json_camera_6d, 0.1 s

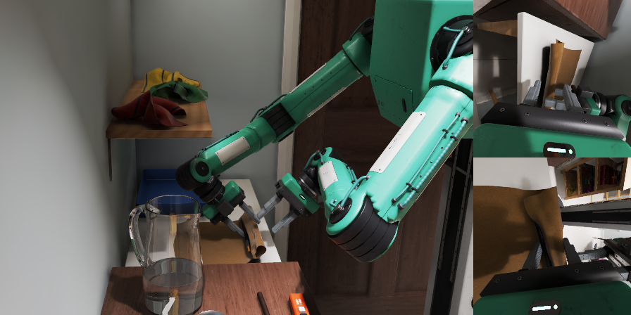R 32 182 1377, 68 67 28, 72 -68 -14, 45. L 82 162 1313, -72 68 14, -69 -67 -29, 47. Base. Camera 618, 2 -96 -30
{"right": {"position": [0.032, 0.182, 1.377], "rotation": [-0.099, -0.300, 0.949, 0.724, -0.675, -0.138], "gripper": 0.045}, "left": {"position": [0.082, 0.162, 1.313], "rotation": [0.101, 0.303, -0.948, -0.686, -0.669, -0.287], "gripper": 0.047}, "base": [0.000, 0.000, 0.000]}

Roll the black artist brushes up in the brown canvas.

{"right": {"position": [0.032, 0.182, 1.377], "rotation": [-0.099, -0.300, 0.949, 0.724, -0.676, -0.138], "gripper": 0.042}, "left": {"position": [0.069, 0.172, 1.324], "rotation": [0.099, 0.305, -0.947, -0.686, -0.669, -0.287], "gripper": 0.047}, "base": [0.000, 0.000, 0.000]}
